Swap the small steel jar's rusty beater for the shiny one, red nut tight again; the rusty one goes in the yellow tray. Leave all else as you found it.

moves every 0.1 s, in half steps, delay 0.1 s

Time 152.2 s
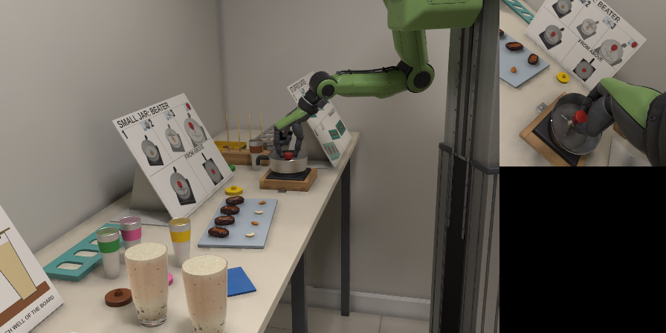C516 R526605635500600500401500514013t512527624i516565625m507544573r490541565e622553651

Rt502496500i500505500
Rt497497500i503503500
Rt490500500i509500500
Rt485505500i514495500
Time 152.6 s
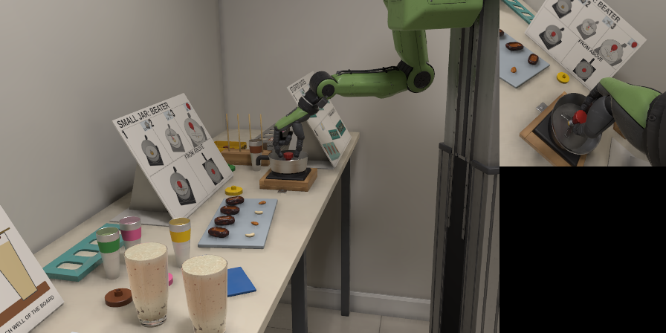C516 R526605635500600500401500514019t514523625i516569625m507544573r490541565e622553651

Rt486508500i514492500
Rt493508500i507492500
Rt501509500i500492499
Rt507509499i495491498
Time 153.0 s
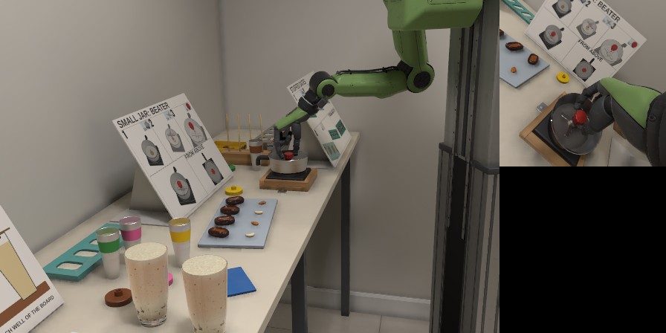C516 R526605635500600500401500514010t497529625i532562626m507544573r490541565e622553651

Rt507508499i495492498
Rt507504500i496495499
Rt507504500i495496499
Rt508503500i494497499
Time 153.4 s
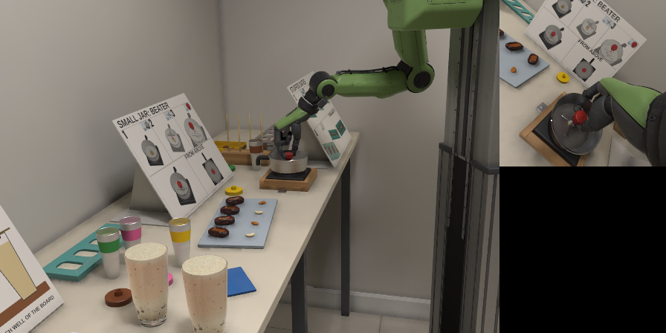C516 R526605635500600500401500514003t500533624i529558625m507544573r490541565e622553651

Rt510503499i494497498
Rt511504499i494497498
Rt511505499i493496498
Rt511506499i494495498
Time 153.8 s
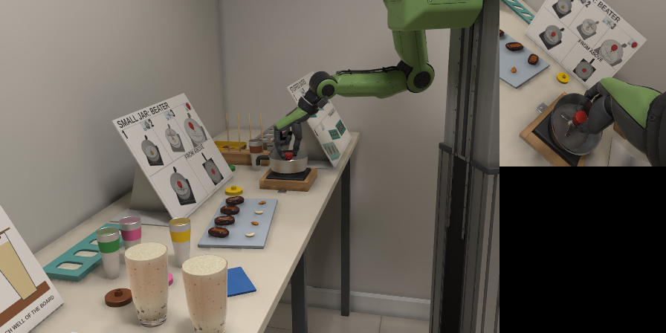C516 R526605635500600500401500514011t506528625i523563626m507544573r490541565e622553650

Rt510507498i495494498
Ri497493498
Rt504498500i498502500
Rt502496500i499505500
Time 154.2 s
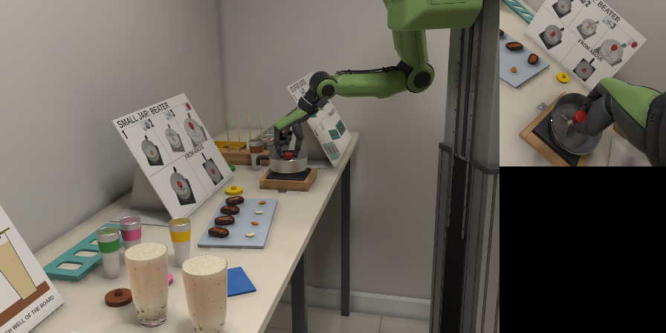C516 R526605635500600500401500514013t513526625i516565626m507544573r490541565e622553651

Rt499496500i501505500
Rt493498500i507502500
Rt487503500i513497500
Rt485507500i515493500
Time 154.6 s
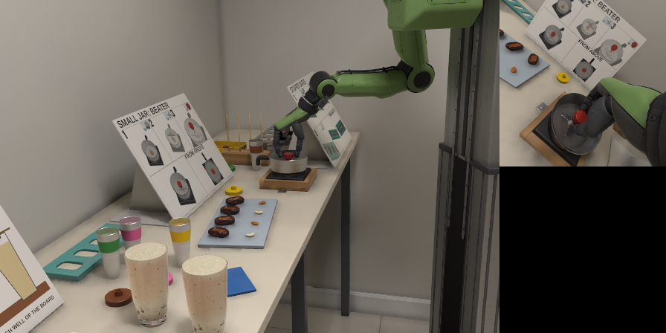C516 R526605635500600500401500514020t512522625i518569626m507544573r490541565e622553651

Rt489509500i509492500
Rt497509499i502492499
Rt504509499i496492498
Rt507509499i495492498
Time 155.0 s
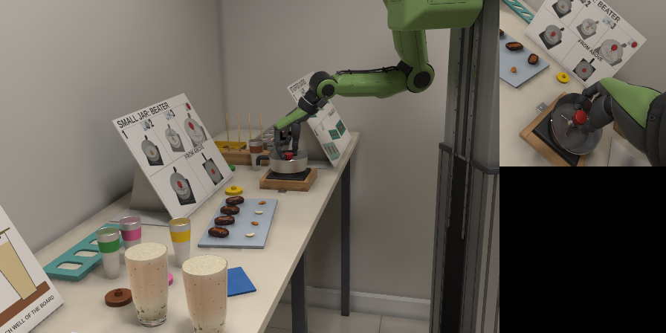C516 R526605635500600500401500514007t498531625i532561626m507544573r490541565e622553651

Rt507504500i496495499
Rt507503500i496496499
Rt508502500i495496498
Rt509502499i495497498
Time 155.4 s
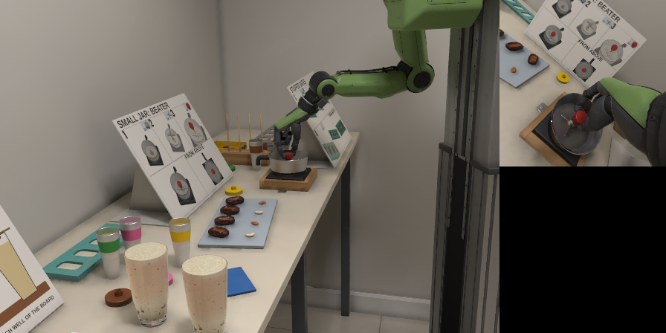C516 R526605635500600500401500514003t501533624i528559625m507544573r490541565e622553651

Rt510503499i494497498
Rt511504499i494496498
Rt511505499i493495498
Rt510506498i494494498
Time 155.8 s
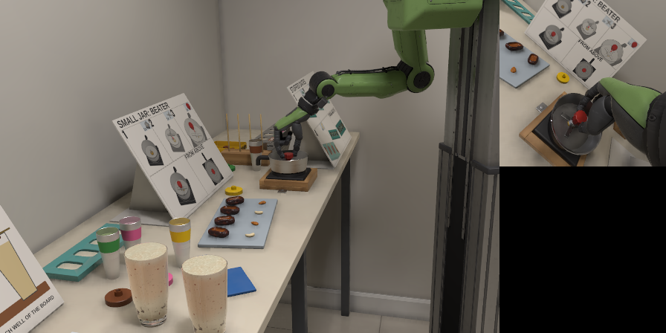C516 R526605635500600500401500514010t506528625i522563625m507544573r490541565e622553650

Rt509507498
Rt505499500i498501500
Rt503496500i499504500
Rt501496500i500505500
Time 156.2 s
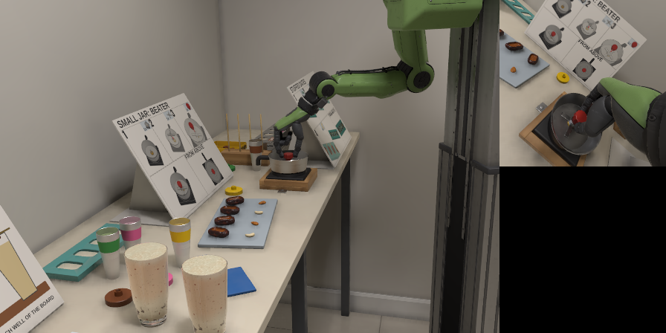C516 R526605635500600500401500514015t514525625i515566625m507544573r490541565e622553651

Rt495497500i504503500
Rt489501500i511499500
Rt485506500i515494500
Rt487508500i513492500
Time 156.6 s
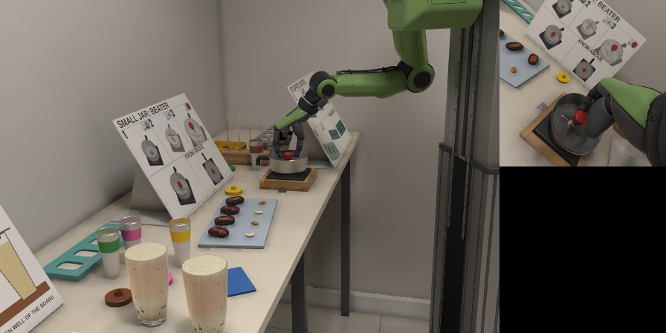C516 R526605635500600500401500514019t509522625i521569626m507544573r490541565e622553651

Rt494509500i505492500
Rt502509500i498492499
Rt507509499i494491498
Rt508506500
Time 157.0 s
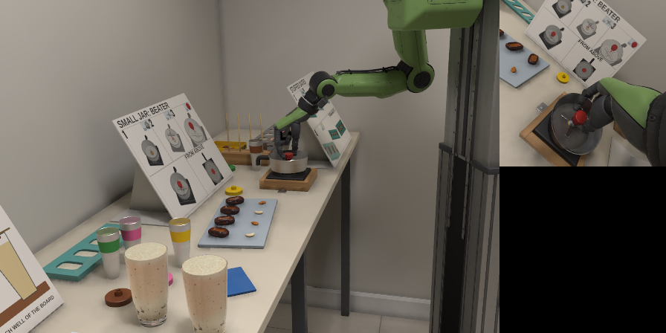C516 R526605635500600500401500514005t498532625i531559625m507544573r490541565e622553651

Rt507504500i496496499
Rt507503500i495497499
Rt508503499i495497498
Rt509503499i494497498
